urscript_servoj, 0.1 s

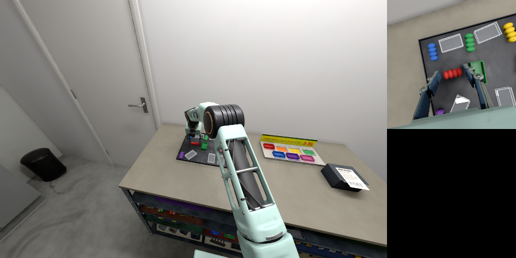R joints -23 55 4 67 -17 41 37, 695 271 46, 34 0 -94, 0 -100 0, 68. Torso joints 365. Base. Camera 6 151 666, 79 15 -60, 18 -98 0
servoj([-0.4092, 0.9656, 0.0636, 1.1674, -0.3027, 0.7126, 0.6378])
rq_move(129)
set_torso([0.365])
set_base([0.000, 0.000, 0.0000])

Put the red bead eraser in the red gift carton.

servoj([-0.4118, 0.9827, 0.0589, 1.1697, -0.3047, 0.6928, 0.6430])
set_base([0.000, 0.000, 0.0001])
